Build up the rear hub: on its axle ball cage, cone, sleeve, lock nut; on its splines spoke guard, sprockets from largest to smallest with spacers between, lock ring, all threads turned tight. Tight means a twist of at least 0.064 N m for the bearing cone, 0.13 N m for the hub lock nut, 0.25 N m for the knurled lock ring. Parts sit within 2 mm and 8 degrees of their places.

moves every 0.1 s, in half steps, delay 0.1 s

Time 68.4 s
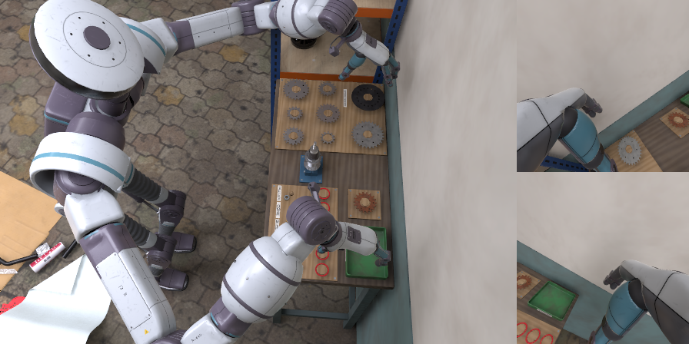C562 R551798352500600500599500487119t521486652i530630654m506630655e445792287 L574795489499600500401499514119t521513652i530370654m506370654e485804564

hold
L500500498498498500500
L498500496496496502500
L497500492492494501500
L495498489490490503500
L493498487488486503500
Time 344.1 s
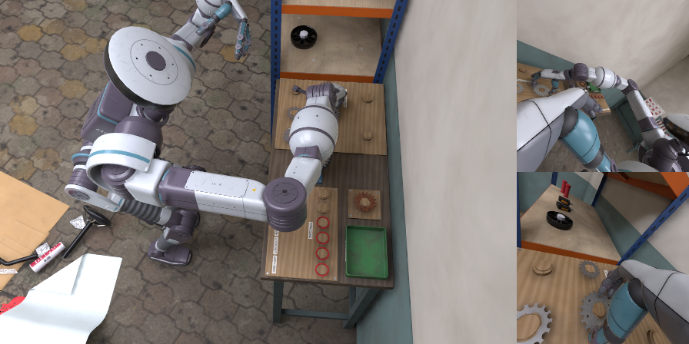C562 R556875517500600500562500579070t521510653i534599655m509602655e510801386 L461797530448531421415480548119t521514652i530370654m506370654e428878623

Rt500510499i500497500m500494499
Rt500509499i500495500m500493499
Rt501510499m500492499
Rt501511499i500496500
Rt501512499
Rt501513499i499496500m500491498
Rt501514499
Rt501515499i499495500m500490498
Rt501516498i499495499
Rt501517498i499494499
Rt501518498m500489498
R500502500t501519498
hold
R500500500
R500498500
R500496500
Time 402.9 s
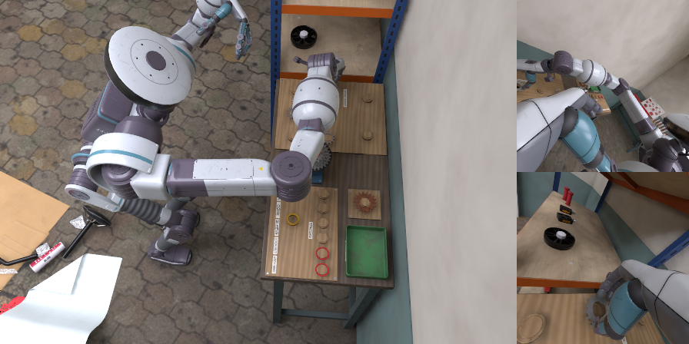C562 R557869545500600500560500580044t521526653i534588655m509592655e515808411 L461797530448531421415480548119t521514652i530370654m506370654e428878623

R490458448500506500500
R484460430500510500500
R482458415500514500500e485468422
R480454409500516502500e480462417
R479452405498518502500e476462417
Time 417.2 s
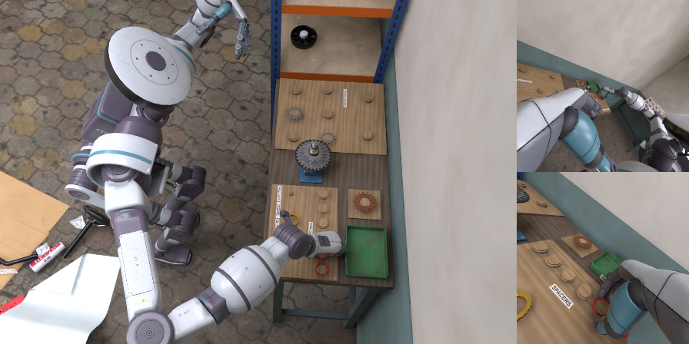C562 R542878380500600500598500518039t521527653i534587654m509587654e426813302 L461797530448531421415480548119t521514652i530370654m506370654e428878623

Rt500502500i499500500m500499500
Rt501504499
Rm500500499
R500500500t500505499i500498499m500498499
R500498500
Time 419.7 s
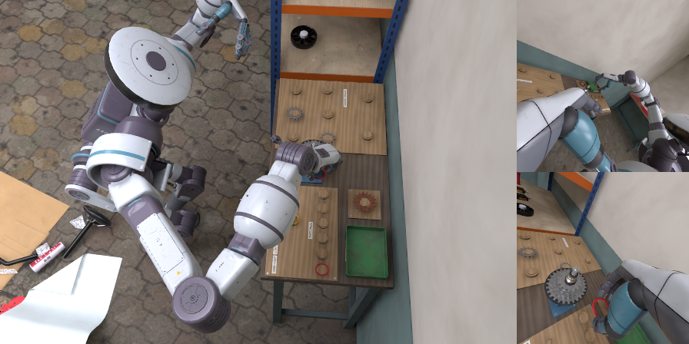C562 R539837434500600500584500554036t521528653i533585654m509585654e460793319 L461797530448531421415480548119t521514652i530370654m506370654e428878623

R493468592500482500500e555470549
R495482578502486500500e549484546
R497496560502492500500e538492537
R498512538502496500500e524502521
R497532522e517514512
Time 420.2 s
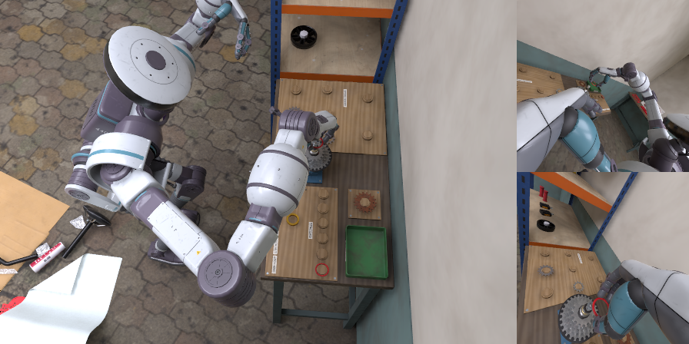C562 R537829456500600499576501565036t521528653i533585654m509585654e475787332 L461797530448531421415480548119t521514652i530370654m506370654e428878623

R499546512e510520503
R500558504e506522501
R500554500
R500540500
R500528500
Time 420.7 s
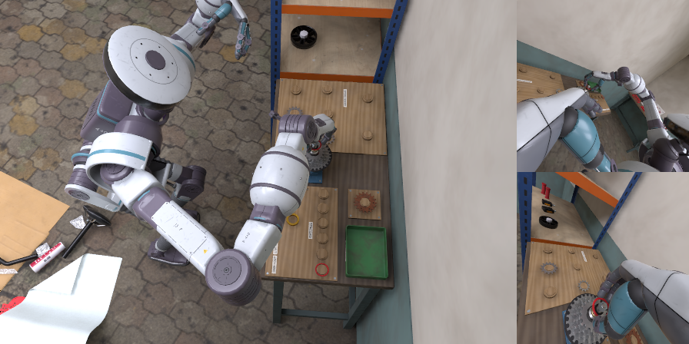C562 R537841459500600500575500566036t521528653i533585654m509585654e477792333 L461797530448531421415480548119t521514652i530370654m506370654e428878623

hold
Rt499504499i500498500
hold
hold
hold
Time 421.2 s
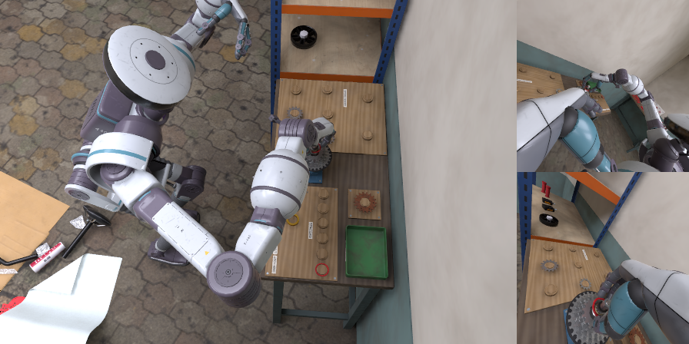C562 R537844459500600500575500566036t521528653i533585654m509585654e478794333 L461797530448531421415480548119t521514652i530370654m506370654e428878623

R502510500
R502520500
R502524500
R502518498
R500510500
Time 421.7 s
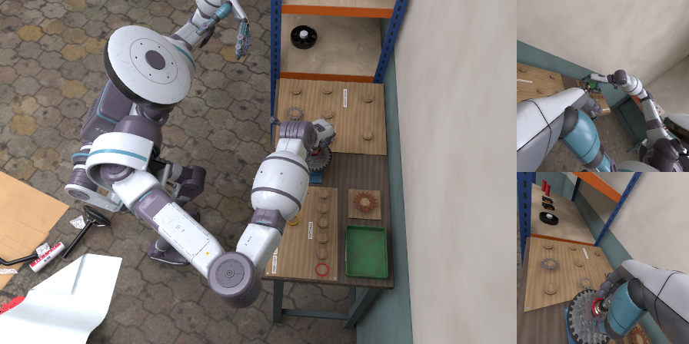C562 R537848459500600500575500566036t520528653i534585654m509585654e478796333 L461797530448531421415480548119t521514652i530370654m506370654e428878623

hold
R498500500
R498502496
hold
hold
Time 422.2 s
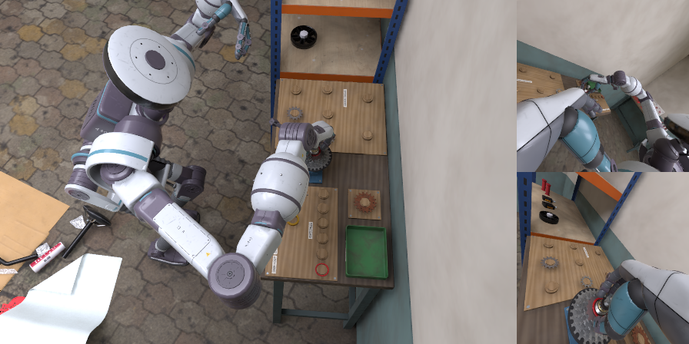C562 R537849459500600500575500566036t520528653i534585654m509585654e478797333 L461797530448531421415480548119t521514652i530370654m506370654e428878623

Rt501502501
R500502502
hold
Rt501502500i500498500m500498500
Ri500497500
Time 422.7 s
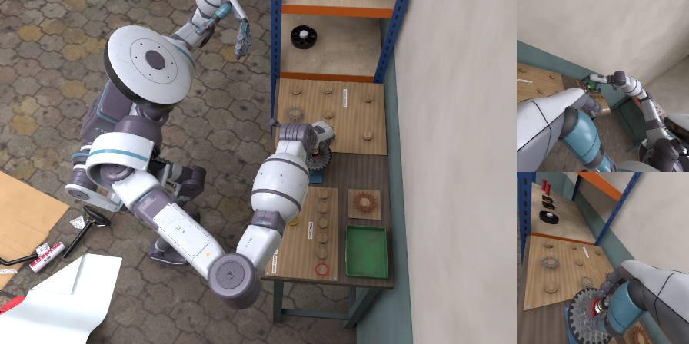C562 R537849459500600500575500566031t521532653i534584654m509583654e478797333 L461797530448531421415480548119t521514652i530370654m506370654e428878623

Rm500498500
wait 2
Rt500501500i500499500m500499500
Rt500501500i500501500m500501500
Rt500499500
Ri500501500m500501500
Rt500498500i500501500m500501500
Rt500498500i500502500m500502500
Rt500494500i500506500m500505500
Rt501493500i500507500m500505500
Rt501493500i500506500
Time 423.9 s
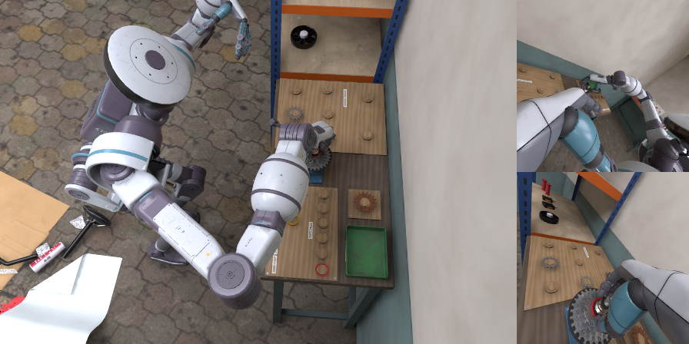C562 R537849459500600500575500566038t520528653i534588655m509587654e478797333 L461797530448531421415480548119t521514652i530370654m506370654e428878623

Rt501497500i500504500
Rt500501500i500499500m500502500
hold
Rt500502500i500499500m500501500
Rt500505500i500499500m500498500
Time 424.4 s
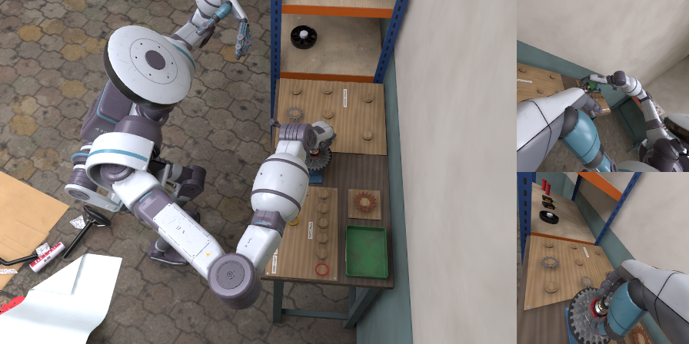C562 R537849459500600500575500566045t521525653i534591655m509590654e478797333 L461797530448531421415480548119t521514652i530370654m506370654e428878623

Rt501507499i500498499m500497499
Rt500499500i500499500m500500501
Rt500498500m500501500
hold
Rm500501500
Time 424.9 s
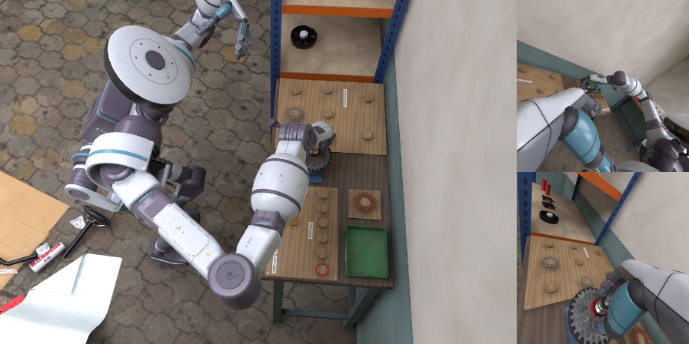C562 R537849459500600500575500566042t521526653i534590655m509589654e478797333 L461797530448531421415480548119t521514652i530370654m506370654e428878623

hold
R500498500t500496500i500504500m500504500
R500496500t500495500i500507500m500505500
R500488500i500506500
R500474500i500502500e498480502 Le500500502
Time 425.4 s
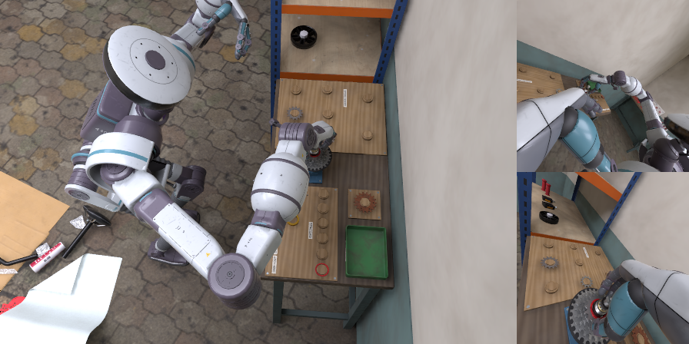C562 R537849459500600500575500566051t521523653i534594655m509593654e478797333 L461797530448531421415480548119t521514652i530370654m506370654e428878623

R500460500
R500448500
R500442500
R500440502
R499446510e501468510
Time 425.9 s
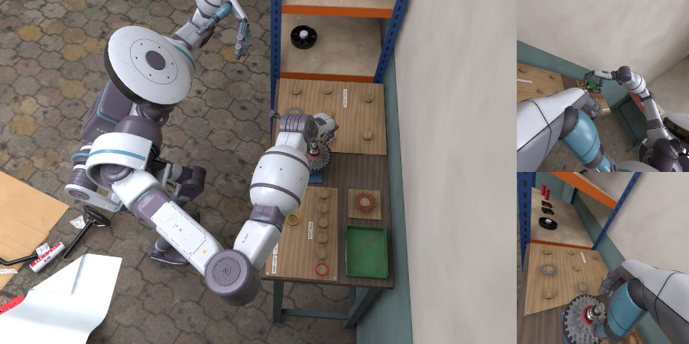C562 R537836459500600500575500566053t521521653i534595655m509595654e477791333 L461797530448531421415480548119t521514652i530370654m506370654e428878623

R496462518
R492480533500496500500
R490498549500492500500
R486518567500490500500e537494543
R483538581500486500500
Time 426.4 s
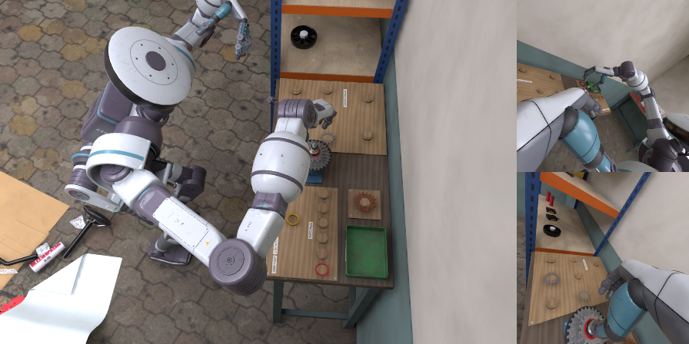C562 R536830467500600500573500569053t521521653i534595655m509595654e481786338 L461797530448532421415480548119t521514652i530370654m506370654e428878623

R480556586500482500500
R482568584500482500500
R483572581500482500500e549530560
R481574580502482500500e545532560
R481574580502480498500e543540559
